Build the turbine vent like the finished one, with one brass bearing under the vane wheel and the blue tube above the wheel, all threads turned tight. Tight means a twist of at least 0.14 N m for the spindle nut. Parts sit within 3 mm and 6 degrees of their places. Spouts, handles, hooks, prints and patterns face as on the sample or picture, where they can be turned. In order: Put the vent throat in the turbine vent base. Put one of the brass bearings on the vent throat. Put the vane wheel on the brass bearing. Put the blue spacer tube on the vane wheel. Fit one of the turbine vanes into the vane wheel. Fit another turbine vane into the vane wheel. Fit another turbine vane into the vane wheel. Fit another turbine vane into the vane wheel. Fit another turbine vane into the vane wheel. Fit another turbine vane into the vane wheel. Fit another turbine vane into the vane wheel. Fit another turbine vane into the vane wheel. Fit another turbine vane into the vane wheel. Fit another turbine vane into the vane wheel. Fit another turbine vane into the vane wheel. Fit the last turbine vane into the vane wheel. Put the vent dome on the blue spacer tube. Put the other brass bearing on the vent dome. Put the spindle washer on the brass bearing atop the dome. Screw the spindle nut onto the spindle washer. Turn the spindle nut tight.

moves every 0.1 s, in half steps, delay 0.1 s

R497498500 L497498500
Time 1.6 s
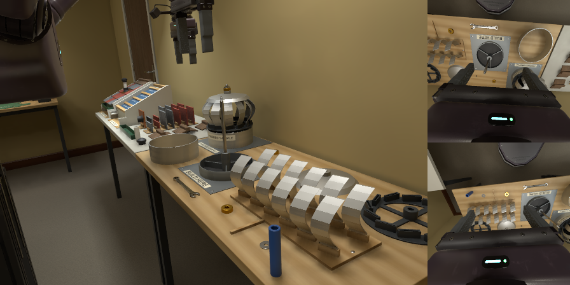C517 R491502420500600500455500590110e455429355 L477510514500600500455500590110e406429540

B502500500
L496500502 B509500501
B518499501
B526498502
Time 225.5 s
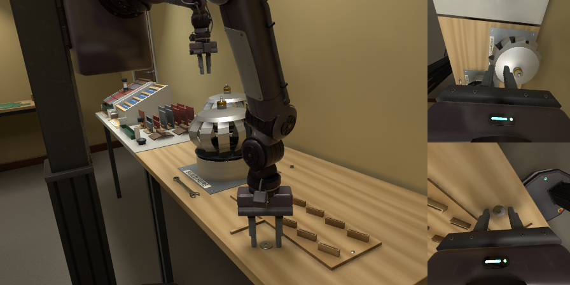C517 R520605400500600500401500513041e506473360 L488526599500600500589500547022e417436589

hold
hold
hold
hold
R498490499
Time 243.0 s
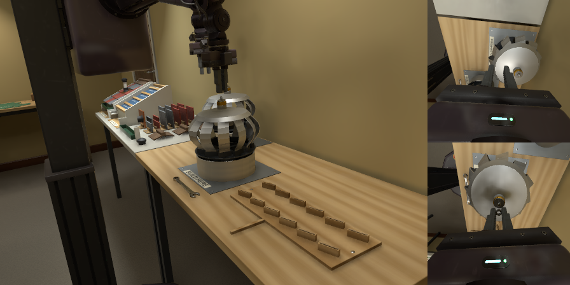C517 R504535510500600500578500562012e529440445 L488526599500600499589500547022e417437589

hold
R498500499
R496502502
R495504504502502501500
R494504505
R495504504
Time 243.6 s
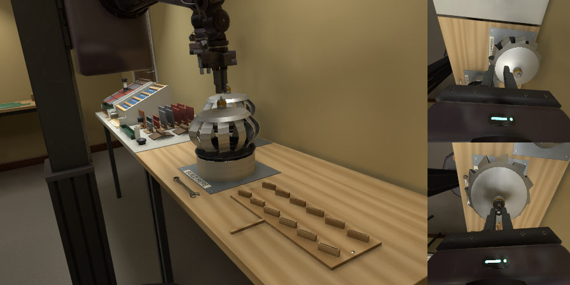C517 R503536511500600501579500561012e529441447 L488526599500600499589500547022e417437589

R496506502
R497508500
R498510499
R500510497
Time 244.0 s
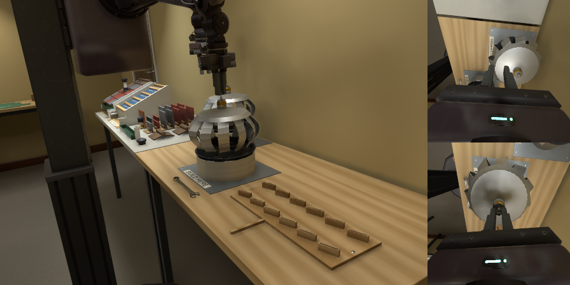C517 R502538512500600501579500561012e529442448 L488526599500600499589500547022e417437589

R500510497
R498508496
R498508496
R500506497
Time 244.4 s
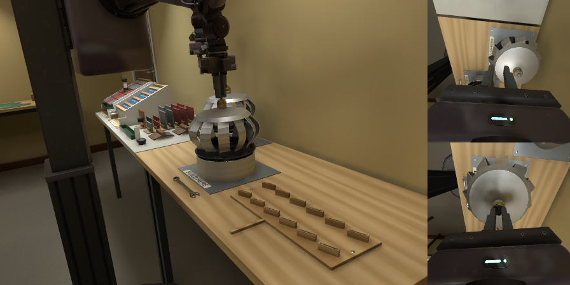C517 R503540512500600501579500561012e529443448 L488526599500600499589500547022e417437589

hold
hold
R498502496500528500500
R498502496500558500500e503510502
R498502496500584500500e498500506
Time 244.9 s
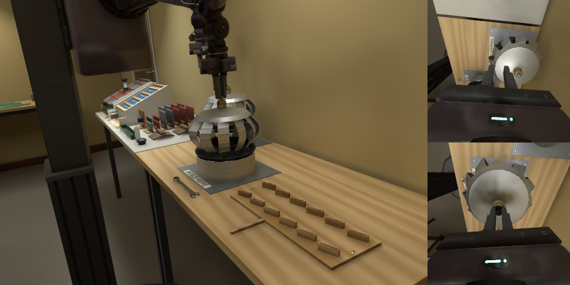C517 R503541512500600501587500549012e530444448 L488526599500600499589500547022e417436590

R498502496500602500500
R498502496502608501500e499500502
R498502496502610501500
R498502496500610500500e500502503
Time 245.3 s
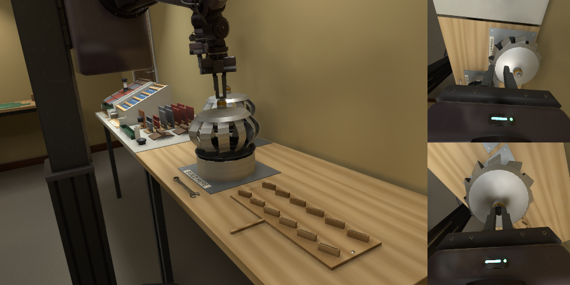C517 R503541512500600501597500476012e530444448 L488526599500600499589500547022e417436590

R496502495500610503500e498500503
R496502495500610503500e500508503
R496502495500610503500e499506504
R495502496502610501500e499504504
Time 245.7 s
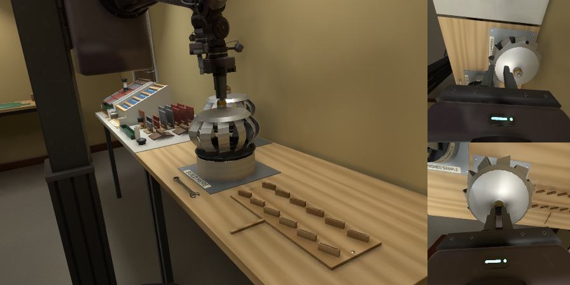C517 R503541512500600501547500412012e530444448 L488526599500600499589500547022e417436590

R495502496502610501500e498498503
R495502496500610503500
R495502496500610503500e499504504
R497502498500610503500e499504504
